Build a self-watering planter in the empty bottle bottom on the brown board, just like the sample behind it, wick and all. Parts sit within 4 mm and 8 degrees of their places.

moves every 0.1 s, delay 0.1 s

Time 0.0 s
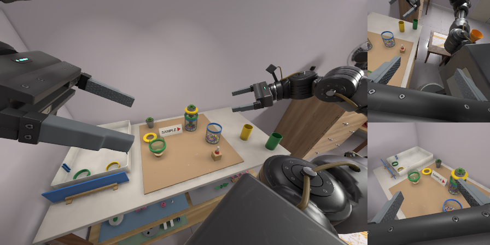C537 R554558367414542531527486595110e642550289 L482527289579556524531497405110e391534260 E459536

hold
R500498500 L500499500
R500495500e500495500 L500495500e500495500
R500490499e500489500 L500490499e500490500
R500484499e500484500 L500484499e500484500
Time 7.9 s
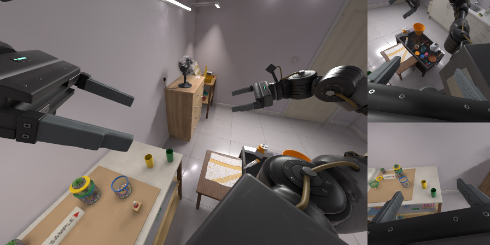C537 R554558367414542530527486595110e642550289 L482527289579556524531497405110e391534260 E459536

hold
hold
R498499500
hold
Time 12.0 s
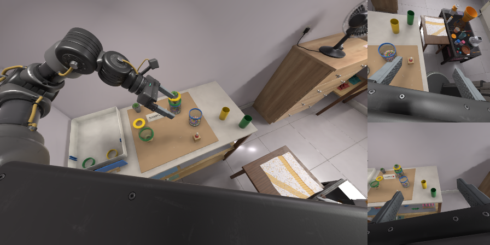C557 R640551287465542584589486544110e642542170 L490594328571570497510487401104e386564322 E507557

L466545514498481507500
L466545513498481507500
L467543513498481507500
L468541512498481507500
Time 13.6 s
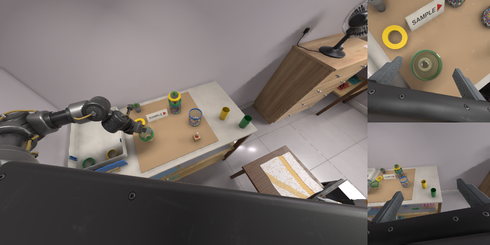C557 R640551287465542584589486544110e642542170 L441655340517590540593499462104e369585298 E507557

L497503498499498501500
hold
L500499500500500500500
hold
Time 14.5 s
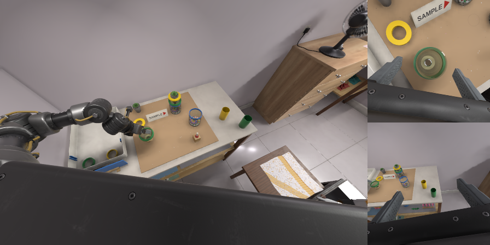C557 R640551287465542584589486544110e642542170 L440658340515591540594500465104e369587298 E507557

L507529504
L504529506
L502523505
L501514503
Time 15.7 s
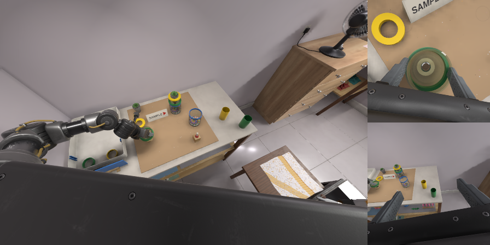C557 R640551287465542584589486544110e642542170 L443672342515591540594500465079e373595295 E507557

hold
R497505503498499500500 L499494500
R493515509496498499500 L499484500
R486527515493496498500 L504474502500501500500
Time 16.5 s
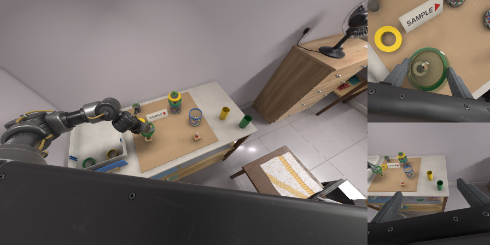C557 R630567296457554573583492555110e649540180 L450659345517590539592500461074e376591302 E507557

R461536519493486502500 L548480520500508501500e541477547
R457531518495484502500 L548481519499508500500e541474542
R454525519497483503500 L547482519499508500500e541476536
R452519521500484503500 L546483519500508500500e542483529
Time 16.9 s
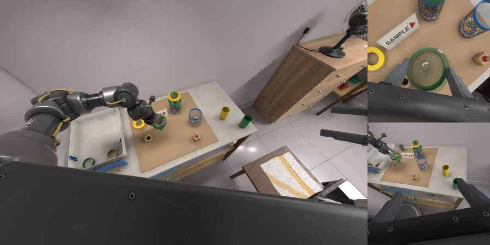C557 R613582304441558557570500572110e656542197 L469651352521591537587500451073e392583320 E507557

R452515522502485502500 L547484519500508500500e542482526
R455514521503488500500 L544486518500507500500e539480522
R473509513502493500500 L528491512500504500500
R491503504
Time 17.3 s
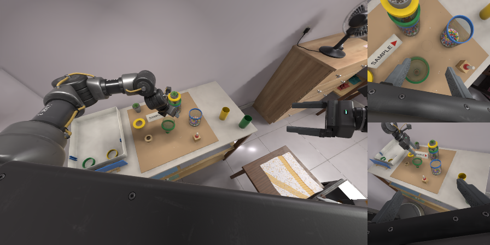C557 R595589313430556545554499584110e662547218 L488645360524591535582500442072e409575331 E507557

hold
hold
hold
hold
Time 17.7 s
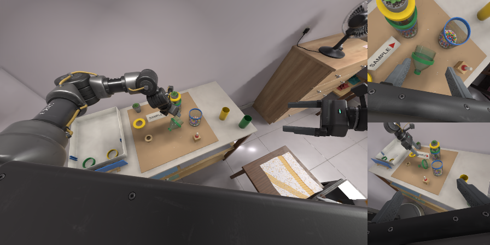C557 R594589313430555545554499584110e662547221 L489644361524591535581500442072e412574333 E507557

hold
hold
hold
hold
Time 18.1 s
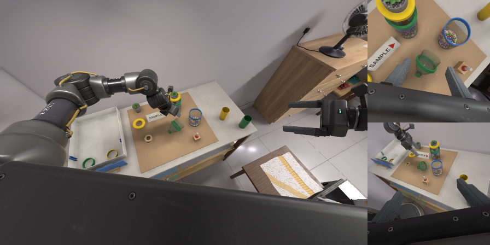C557 R594589313430555545554500584110e662547220 L488645360524591534581500442072e411574332 E507557

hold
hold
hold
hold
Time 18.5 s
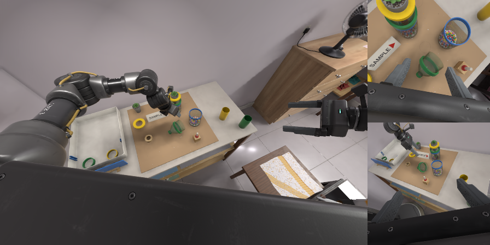C557 R594589313430555545554499584110e662547220 L489645360524591534582500442072e411574332 E507557

L502504499499503502532
L503509499497506504500
L506514499495509506500
L508518500493511508500
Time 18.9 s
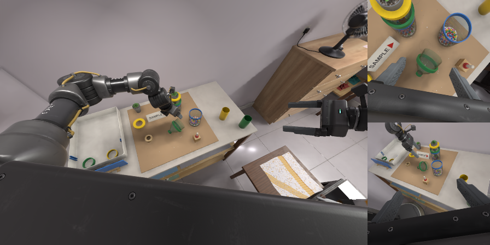C557 R594589313430555545554499584110e662547221 L489647360523592531578502438097e413575333 E507557

L508520500493513509500
R500500500 L508520499493513509500
L507520498493513509500e531496506
L507520499493513509500e534491507
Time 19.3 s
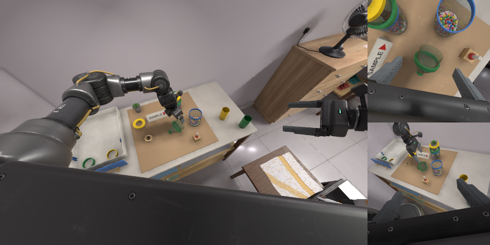C557 R594589313430555545554499584110e662547220 L493655360515597517565503424104e423575335 E507557

L507520500493513509500
L507520500493513509500
L507519500493513509500
L506518499493512509500
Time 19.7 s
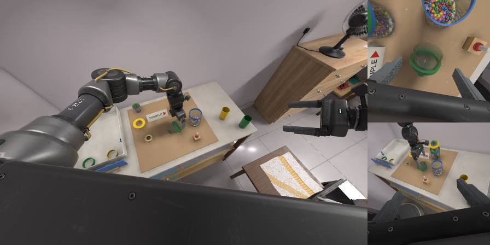C557 R594589313430555545554499584110e662547220 L496664360504600505549502413104e438574336 E507557

L505514499495510507500
L504510499496508505500
L502505500498504503500
hold
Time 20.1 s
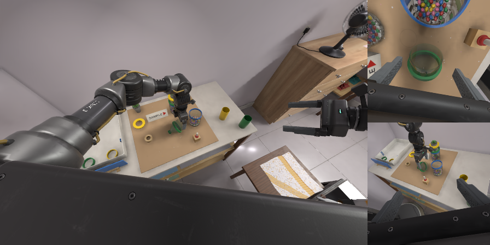C557 R594589313430555545554499584110e662547220 L498669360495600497537499407104e452575335 E507557

hold
hold
hold
L500500500
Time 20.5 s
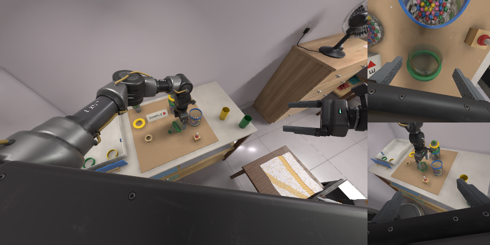C557 R594589313430555545554499584110e662547220 L498670360495600498537500407104e454575335 E507557

L500501500
L499509500
L498519499
L498525498
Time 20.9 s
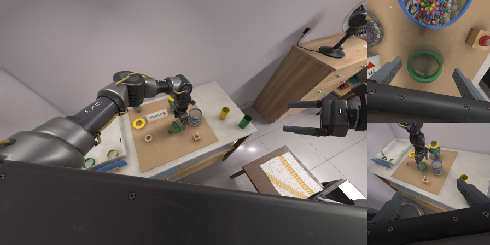C557 R594589313430555545554499584110e662547221 L498672360495600498537500407104e454576335 E507557

L498524499
L499520500
L499517500
L499511499
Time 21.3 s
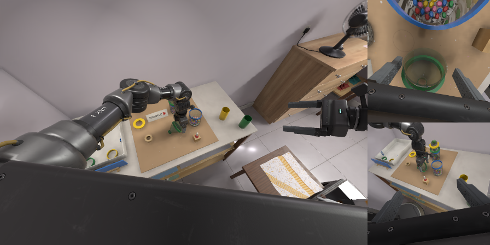C557 R594589313430555545554499584110e662547220 L497681359495600497537500407104e457581332 E507557

hold
hold
L500499501501500500468
hold
L500500500
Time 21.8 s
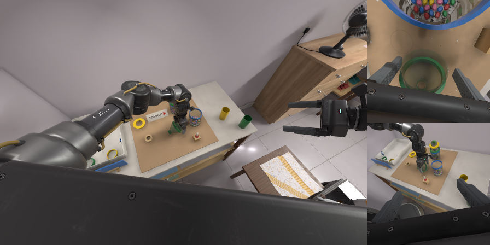C557 R594589313430555545554499584110e662547220 L497683359495600498537500407104e458583331 E507557

hold
hold
hold
L499499500
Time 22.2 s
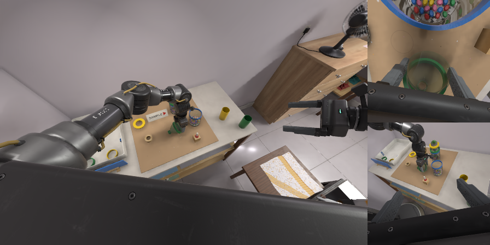C557 R594589313430555545554499584110e662547220 L497683359495600498537500407077e458583331 E507557

L500489500
L500477500
L500470501501500498500
L500470500501500496500
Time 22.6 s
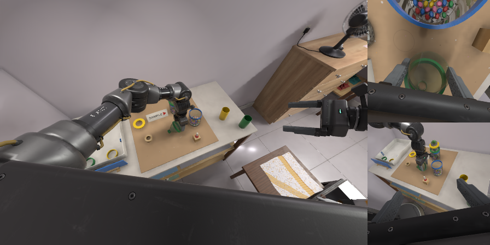C557 R594589313430555545554500584110e662547220 L497679359495600499537501407074e456580333 E507557

L503472501503499491500
L505473502506499487500
L507474504507499483500
L509473505507499482500
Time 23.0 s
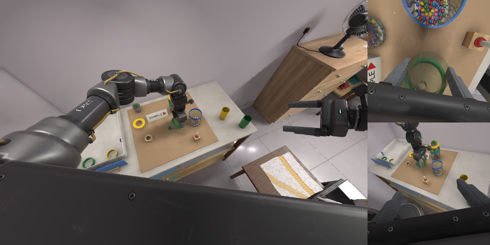C557 R594589313430555545554500584110e662547220 L498667360506600504538501407073e442575336 E507557

L511472506508498482500
L513472507508498481500
L515474508508498481500
L516475509508499482500
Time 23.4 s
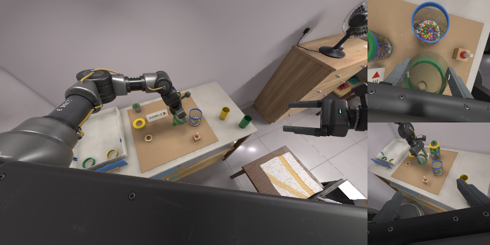C557 R594589313430555545554499584110e662547220 L503655362531594515540502408073e425574335 E507557

L517475510508499482500
L518476511508499482500
L521478512508498481500
L523480512508498481500
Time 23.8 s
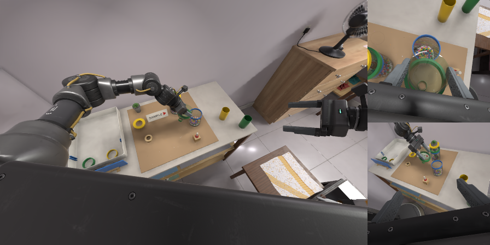C557 R594589313430555545554499584110e662547220 L510645366553581526542502409073e414577332 E507557

L523484513508499481500
L524487514508499482500
L519495512507498484500
L513503508506499488500
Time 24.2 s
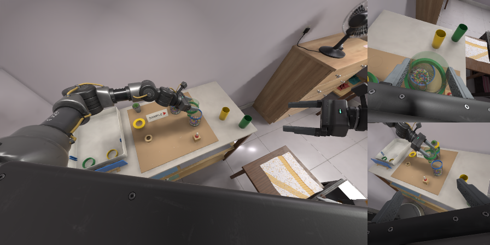C557 R594589313430555545554499584110e662547220 L520638372571561535544500410073e411585328 E507557

L505505504504499493500
hold
L500501500
hold
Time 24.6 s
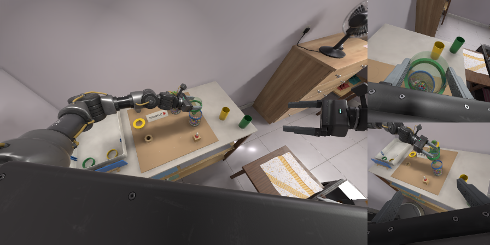C557 R594589313430555545554499584110e662547220 L523639374577550539546500411073e411591325 E507557

L500501500500500499500
L500500500
hold
L502502501
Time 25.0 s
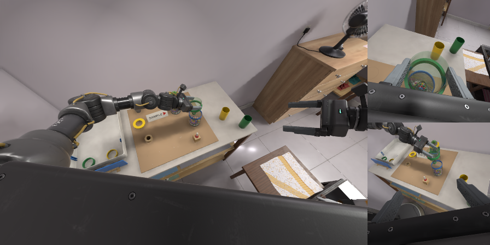C557 R594589313430555545554499584110e662547220 L523639374577550540546500411073e411592325 E507557

L508510505
L511520508
L509533506
L503538503
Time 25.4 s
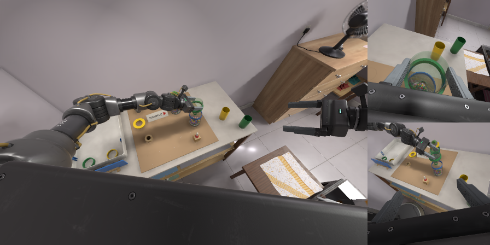C557 R594589313430555545554499584110e662547221 L526643376577550539545500411073e415594325 E507557

L500534500
L499523500
L499517499
L500512499500500500527
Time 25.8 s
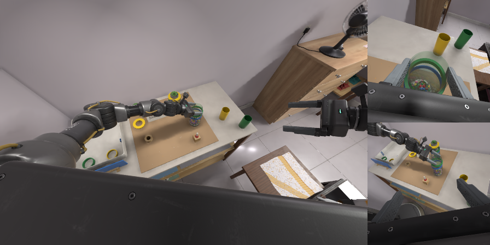C557 R594589313430555545554499584110e662547220 L526656377577550539545500411073e420600322 E507557

L500506500
hold
hold
hold
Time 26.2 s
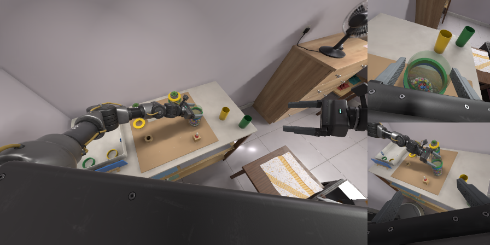C557 R594589313430555545554499584110e662547220 L526660377577550539545500411099e421602321 E507557

hold
R497503501499500499500 L498496499
R491510504498502498500 L493487496
R482519507496503496500 L483479494500500501500
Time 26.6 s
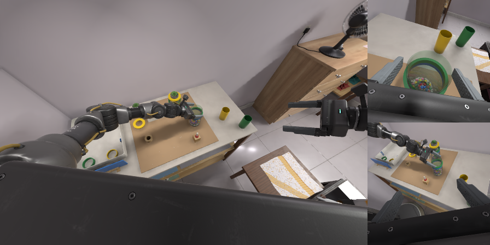C557 R594589313430556545554500584110e662547221 L526659377577550539545500411100e420602322 E507557

R473528510494504494500 L469477492498499503500
R467534512493506493460 L458483491496499505500
R464537513492506492460 L449493493496499507500
R465537513492506492460 L445505495495498508508
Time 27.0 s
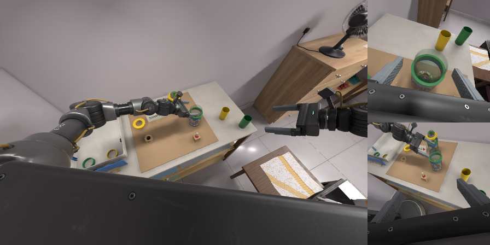C557 R584600317437564544559502581110e662551234 L515651374575554539547500412100e408595322 E507557

R467537513492506492460 L445512496495498508500
R467537512492506492460 L446515496495498508500e470484491
R467536512492506492460 L446516497495498508500
R466536512492506492471e468515564 L445516498495498508500
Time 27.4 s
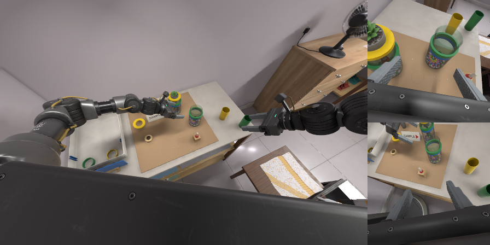C557 R570615323448575541566504575063e657560259 L492654371567564538549499413108e393589318 E507557

R466536512492507491500 L445518498495498508500
R466536512493506491500 L446519498495498508500
R467536512493506492500 L447519497495498508500
R467536511492506492500 L447519497495498508500
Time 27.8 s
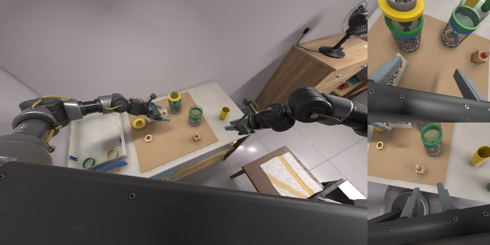C557 R556631328461585536572504569034e642567285 L470662371558574535552499415108e383584313 E507557

R467536511492507492500 L446519497495498508500
R466536512492506492500 L447520498495498508500
R466536512492506492500 L447521498495498508500
R467535511492506492500 L447521498495498508500
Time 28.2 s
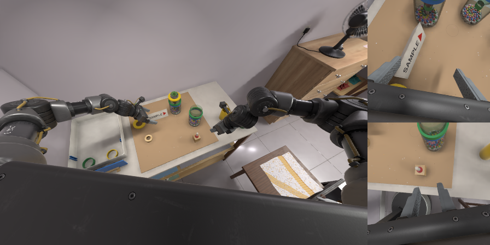C557 R542646333474592528579504562034e620574303 L448670370548582531555499416108e377582309 E507557

R467535511493506492500 L447521498495498508500
R470532510494506493500 L452519498495498508500
R476525508495505494500 L461515499496498506500
R484517504496503496500 L474510499498499504500
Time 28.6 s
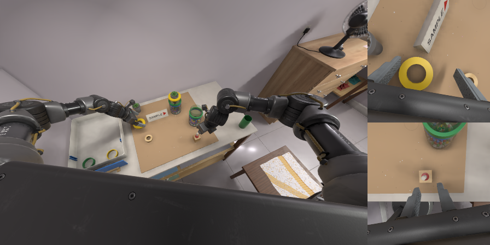C557 R529660338486597519584501554034e597580313 L427678369538589526557499418108e374581307 E507557

R493507502 L488505499499499503500
hold
hold
L501499500
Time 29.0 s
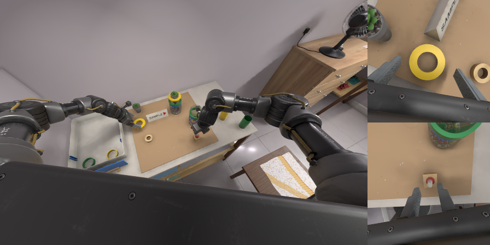C557 R525665339490598516585500552034e589582315 L420681369534591524558500419108e374581307 E507557

R499500500
R499510501
R500522502
R501527502
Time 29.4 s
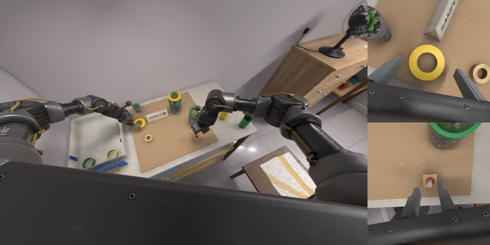C557 R525666339490598516585500552034e589583315 L419681369534591524558500419108e374581307 E507557

R500525502
R500515501
R500506500
hold
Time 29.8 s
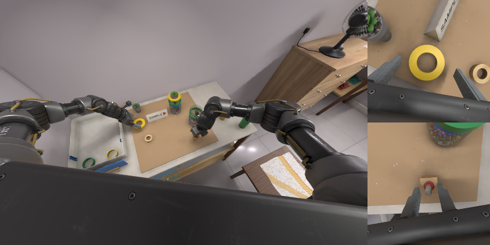C557 R524676340490598516585500552034e587588313 L419681369534591524558500419108e374581307 E507557

R500500499500500500473
hold
hold
R500500500
